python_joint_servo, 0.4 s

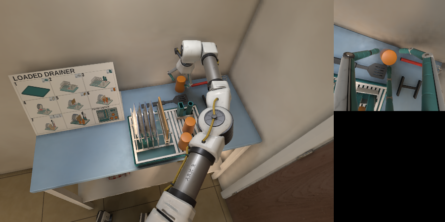R joints 103 33 -111 39 -73 67 -90, 829 -319 86, 32 2 -95, 9 -100 1, 69, tips 0 -41 200, 36 20 199, -35 20 200. Torso joints 305. Base. Camera 100 -231 899, 54 -2 -84, 4 -100 5
arm.servo_j([1.799, 0.571, -1.940, 0.687, -1.276, 1.162, -1.579])
arm.gripper.move(0.069)
arm.move_thumb(0.000, -0.041, 0.200)
arm.move_index(0.036, 0.020, 0.199)
arm.move_middle(-0.035, 0.020, 0.200)
torso.move(0.305)
base.move(0.000, 0.000, 0.000)

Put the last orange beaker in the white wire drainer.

arm.servo_j([1.772, 0.575, -1.939, 0.693, -1.281, 1.134, -1.576])
arm.move_thumb(0.000, -0.042, 0.200)
arm.move_middle(-0.035, 0.021, 0.200)
